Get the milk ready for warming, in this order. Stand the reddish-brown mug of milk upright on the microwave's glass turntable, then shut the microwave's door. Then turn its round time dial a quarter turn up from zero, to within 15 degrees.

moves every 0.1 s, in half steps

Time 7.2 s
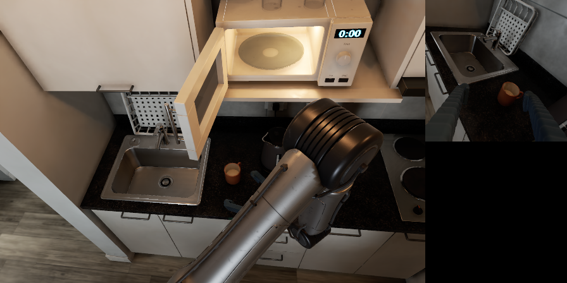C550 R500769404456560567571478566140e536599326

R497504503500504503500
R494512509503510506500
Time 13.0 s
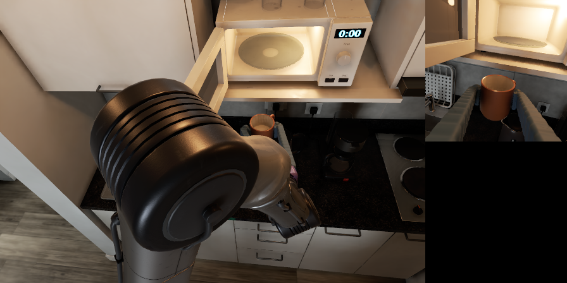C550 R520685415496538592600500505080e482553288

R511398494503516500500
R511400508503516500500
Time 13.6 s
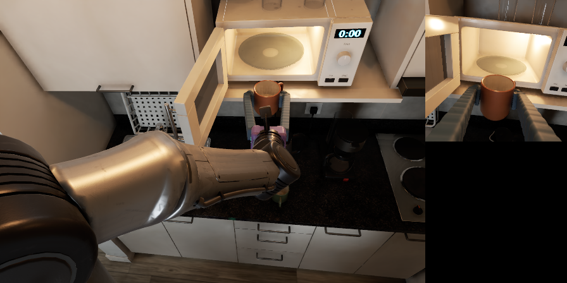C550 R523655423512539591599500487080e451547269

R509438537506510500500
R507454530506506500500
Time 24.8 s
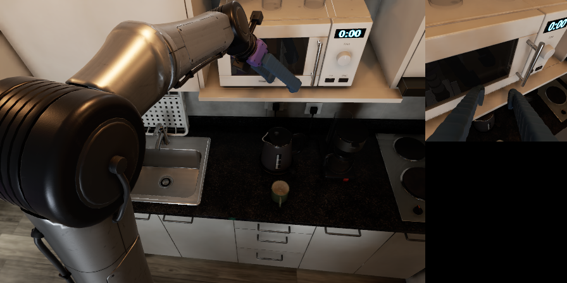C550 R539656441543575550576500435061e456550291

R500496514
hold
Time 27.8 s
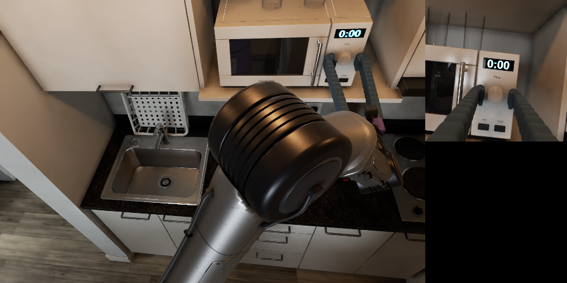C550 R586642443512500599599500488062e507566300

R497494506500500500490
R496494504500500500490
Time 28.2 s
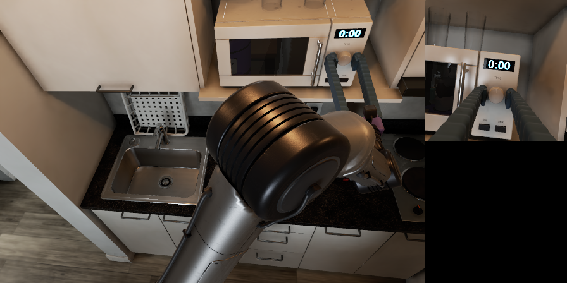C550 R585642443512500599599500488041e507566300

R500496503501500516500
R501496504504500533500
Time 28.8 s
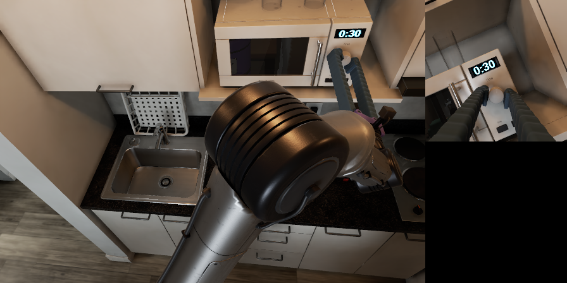C550 R585642443512500599586550490040e507566299

R503498503510500578500
R503498503510502578500
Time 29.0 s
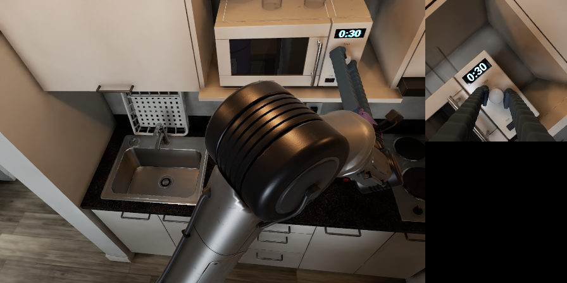C550 R585642443511500599568573492039e507566299

R504498504510502578500
R504498504510500578500
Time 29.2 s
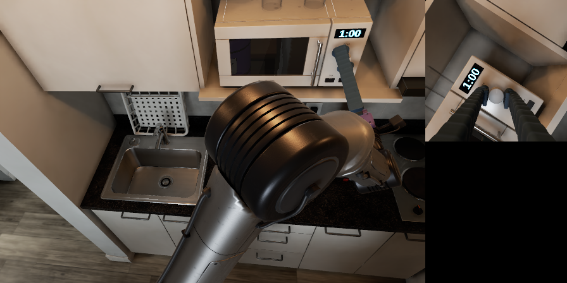C550 R584641443512500599537593496039e507566300

R506500503507500572500
R506500503506500557500
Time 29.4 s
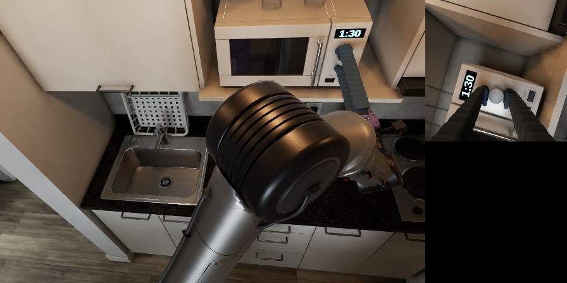C550 R584641443511500599513599499039e507566300

R506500503504502538500
R506500503503502520500
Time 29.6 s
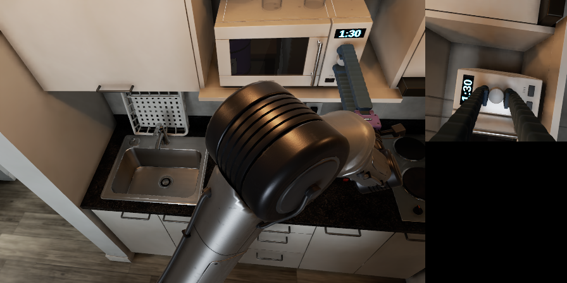C550 R584641443511500599503600500039e507566300

hold
R506500503499500501500
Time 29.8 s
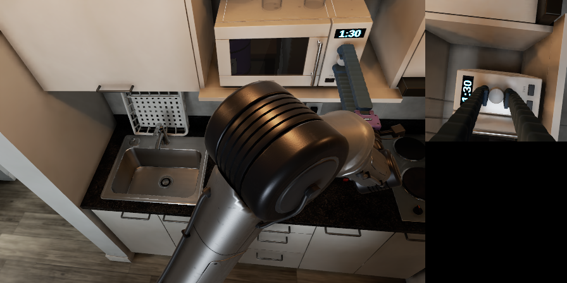C550 R584641443512500599500600500039e507566300

hold
hold
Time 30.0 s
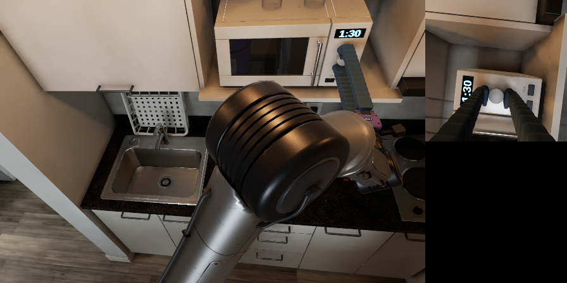C550 R584641443511500599500600500039e507566300

R506502503500502500540
hold
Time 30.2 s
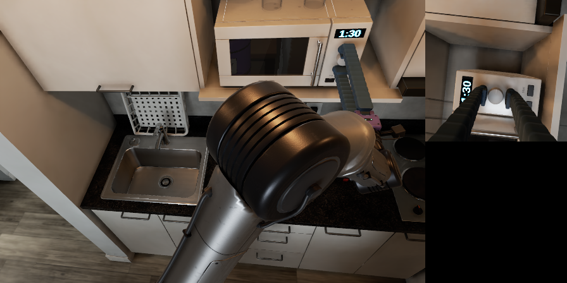C550 R585642443512500599500600500048e507566300

hold
hold
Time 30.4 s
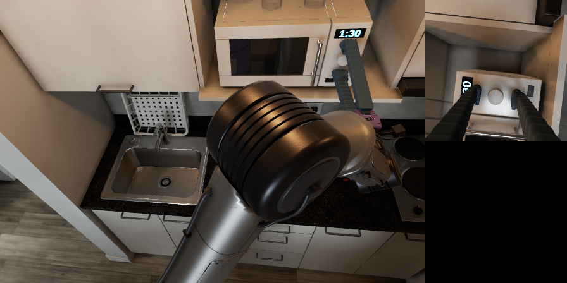C550 R585642443512500599500600500080e507566300

R500498497497500500500
R498498482494502500500
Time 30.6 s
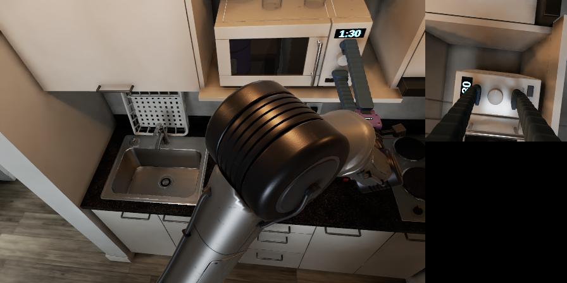C550 R585642443512501599500600499080e506565299

R494496460493504501500
R490490436
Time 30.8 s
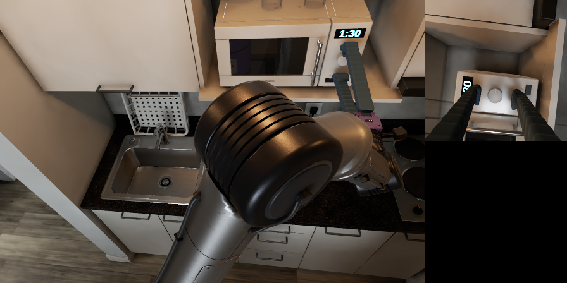C550 R584641438514503599499600497080e504563297

R490486422
R493482422503498500500
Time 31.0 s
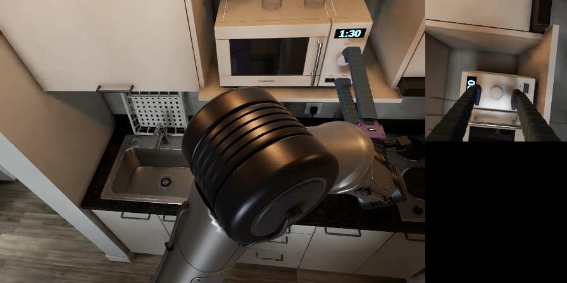C550 R583640429514503599499600497080e501561292

R491482429504496499500
R494484446504496499500
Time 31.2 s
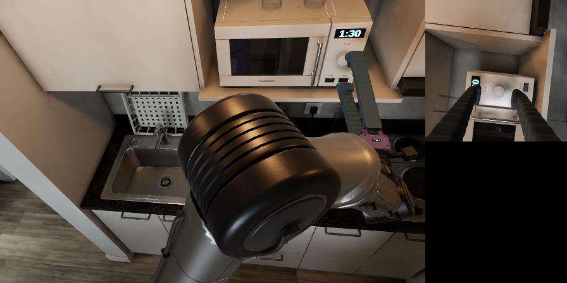C550 R582639422513501599500600499080e500560288

R496490465503496500500
R499494484
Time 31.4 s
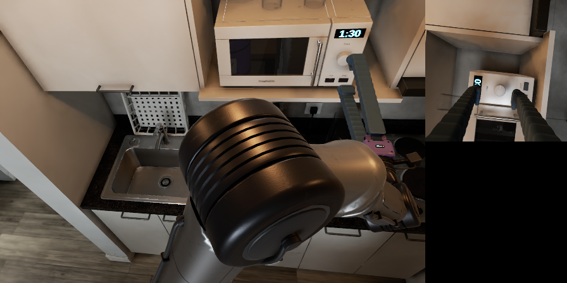C550 R582638419512501599500600499080e500559286

hold
hold
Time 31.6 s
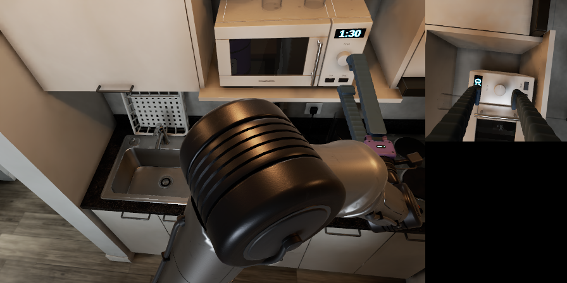C550 R582638419512501599500600499080e500559286

hold
hold
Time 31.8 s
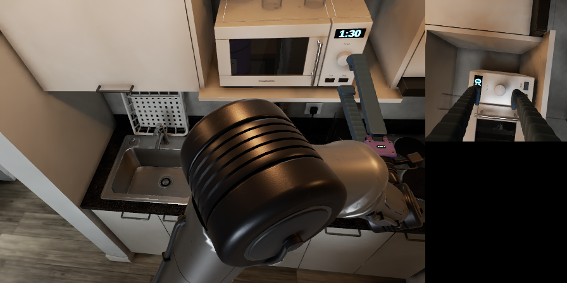C550 R582638419512501599500600499080e501560286

hold
hold
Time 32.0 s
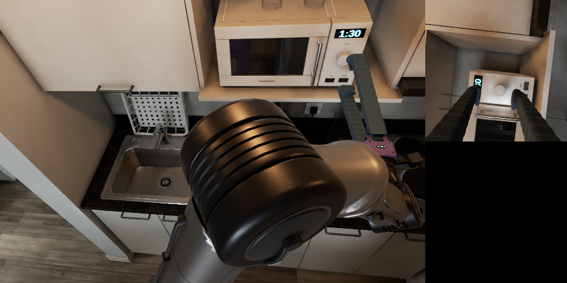C550 R582638419512501599500600499080e501560286

hold
hold
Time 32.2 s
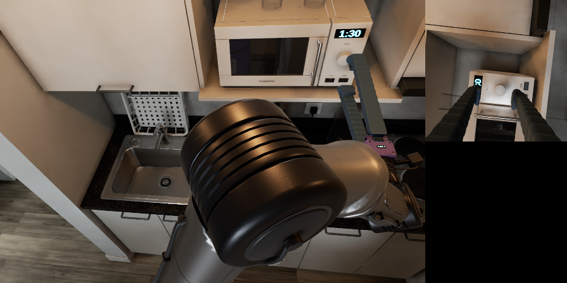C550 R582638419512501599500600499080e501560286

hold
hold
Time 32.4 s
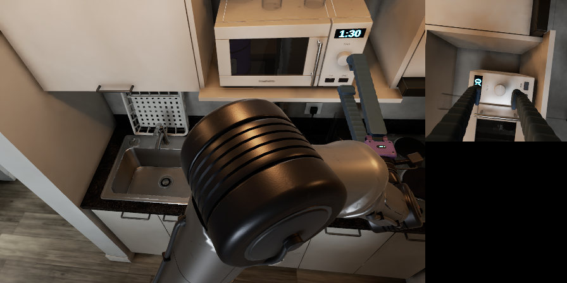C550 R582638419512501599500600499080e501560286

done
